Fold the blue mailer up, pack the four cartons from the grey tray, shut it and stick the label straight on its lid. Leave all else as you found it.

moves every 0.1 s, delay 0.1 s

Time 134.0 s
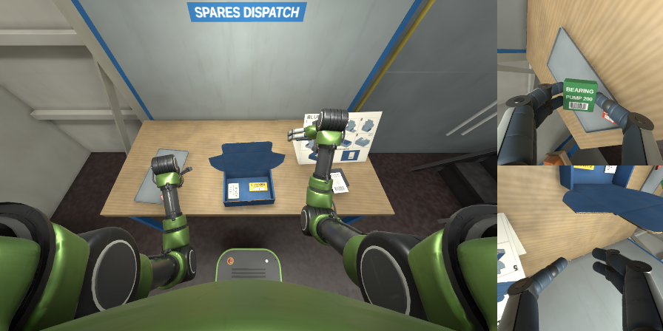C558 R553647376447575538415452477037t500472645i512526646m488526646e561650283 L410685346457574552545567441040t500528645i512471646m488471647e444659249 E500558

L584486455504456475500
L586492460499461474500
L588497466496465474500
L591501474493470474500
L592504481491475475500
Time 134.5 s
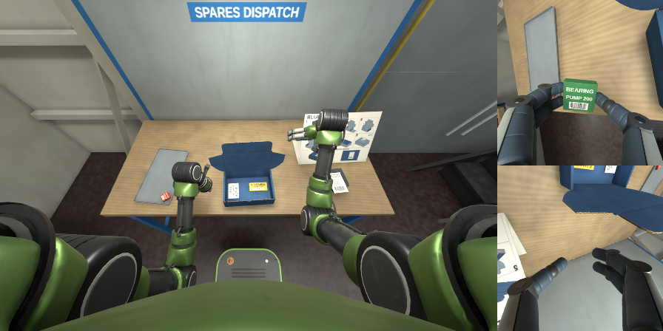C558 R553648376447575538415452477037t500472645i512526646m488526646e561650283 L443681331459586530586547482040t500528645i512471646m488471647e446659238 E500558

L594506489490480477500
L594507495489484478500
L595508500490488480500
L595507504490490481500
L595506507491493482500
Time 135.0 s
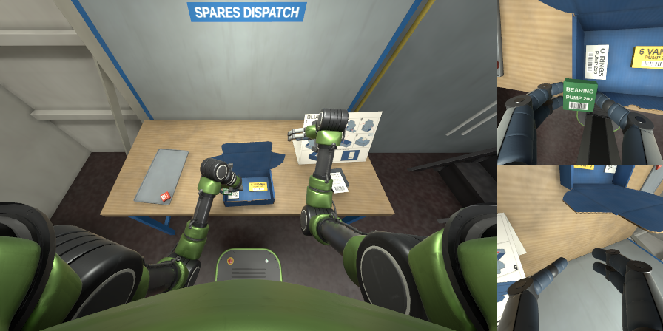C558 R553648376447575538415452477037t500472645i512526646m488526646e561650283 L480684327480598510598520501040t500528645i512471646m488471647e447659244 E500558

L591508508492495483500
L574523507494497486500
L552541505496498490500
L529558502
L513566501499499497500
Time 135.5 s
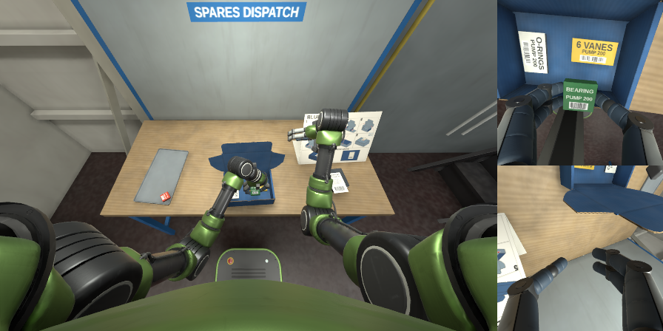C558 R553648376447575538415452477037t500472645i512526646m488526646e560650283 L510693330498600500600502506040t500528645i512471646m488471647e453658255 E500558

L504562500
L500551499
L499532499
L499517499
hold
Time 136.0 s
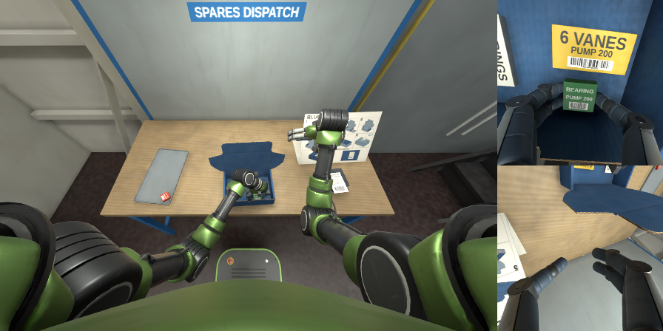C558 R553648376447575538415452477037t500472645i512526646m488526646e561650283 L513713330500600499600501507040t500528645i512471646m488471647e453658254 E500558

hold
Lt500480494i500518495m500519494
hold
hold
hold
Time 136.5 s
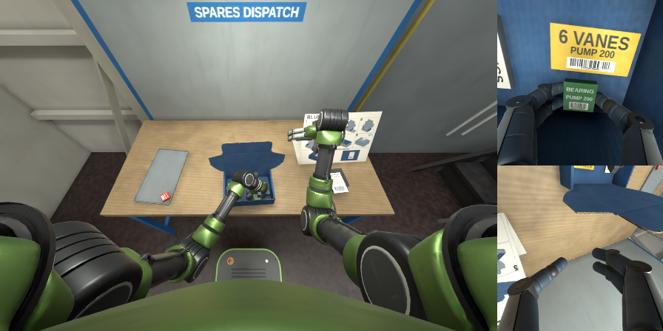C558 R553648376447575538415452477037t500472645i512526646m488526646e561650283 L513714330500600500600500507040t500528645i512471646m488471646e453658254 E500558

R499499499 L499499500
hold
R498499499
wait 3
L499500499t500484496i500513497m500514497
Lt500495499i500505499m500505499
Lt500501500i500499500m500499500
Lt500502500i500498500m500498500
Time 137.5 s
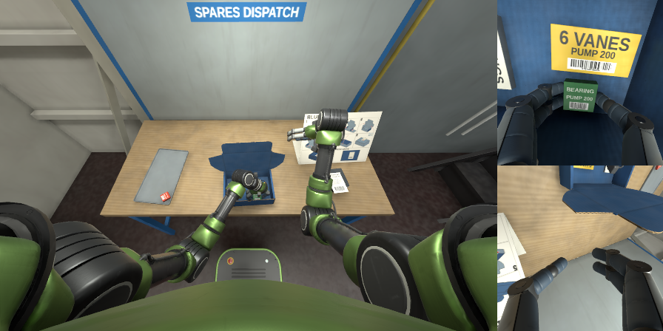C558 R553648376447575538415452477037t500472645i512526646m488526646e561650283 L512714331500600500600500507042t500530645i512470646m488470647e453658254 E500558

Lt500503500i500497500m500497500
Lt500503500i500496500m500496500
Lt500513500i500488500m500487500
Lt500515500i500487500m500485500
Lt500512500
Lm500492500
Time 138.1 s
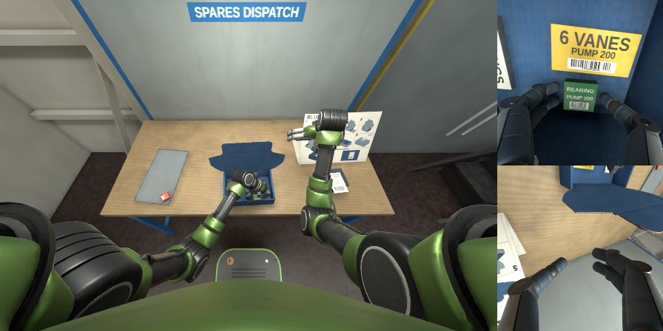C558 R553648376447575538415452477037t500472645i512526646m488526646e561650283 L512714331500600500600500507064t500541645i512460647m488460647e453658254 E500558

Lm500498500
hold
L500499499m500501500
hold
L500495499m500501500
L500472499
L499446500
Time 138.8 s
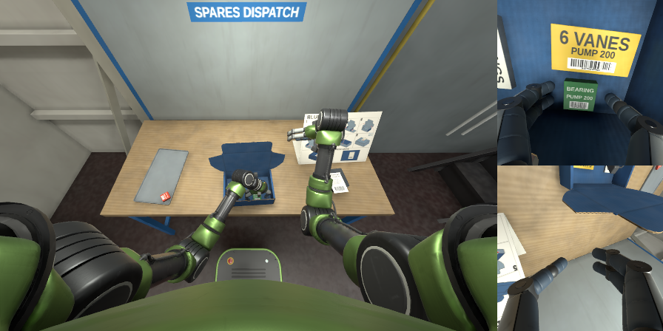C558 R553648376447575538415452477037t500472645i512526646m488526646e561650283 L512714330500600500600500507075t500546645i512455646m488454647e453658254 E500558

L495426500501499499500
L486424501501497499500
L461444502501493499500
L434469503501488499500
L413488501502484499500
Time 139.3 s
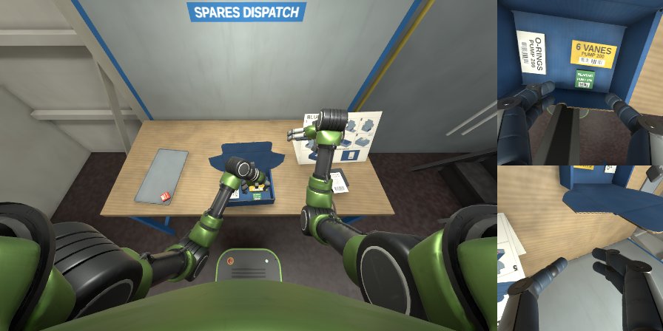C558 R553648376447575538416452477037t500472645i512526646m488526646e560650283 L506689331501600501599499511075t500546645i512455646m488454647e452658254 E500558

L404497499503482499500
L402499495503482499500
L402500493503482501500
L402500492503483502500
L402502492502484503500
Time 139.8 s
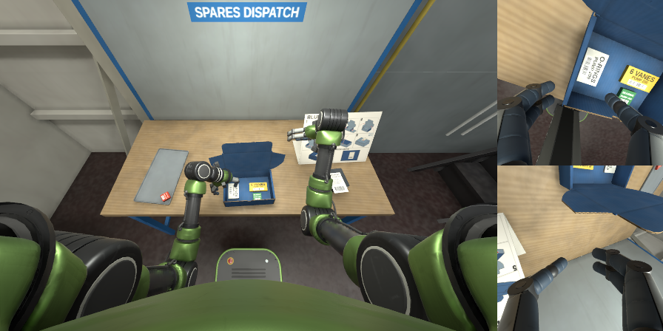C558 R553647376447575538415452476037t500472645i512526646m488526646e561650283 L470688331503600505594496533075t500546645i512455646m488454647e446659241 E500558

L403505495501486504500
L403509498500488504500
L403512502498490504500
L402515504497491503500
L402516505497491501500
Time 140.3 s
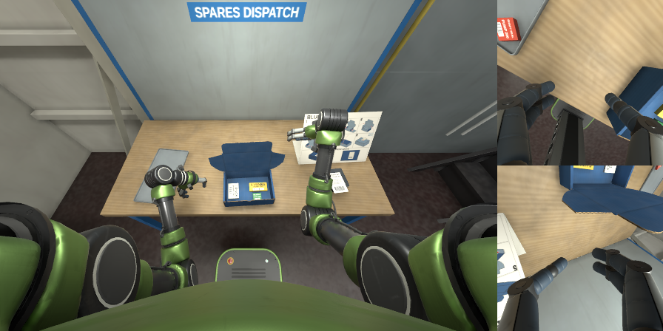C558 R553647376447575538415452477037t500472645i512526646m488526646e561650283 L432690330498600506587498549075t500546645i512455646m488454647e447659239 E500558

L402517505496491500500
L402517502496490499500
L407516499496490498500
L431511497
hold
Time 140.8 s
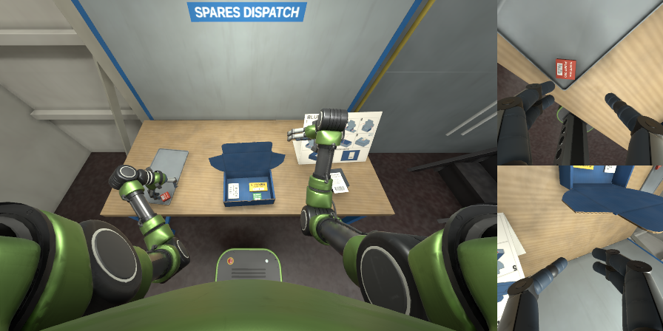C558 R553647376447575538415452477037t500472645i512526646m488526646e561650283 L395697331500600501580499560075t500546645i512455646m488454647e437658254 E500558

L484502498
L496500499500499501500
hold
hold
hold
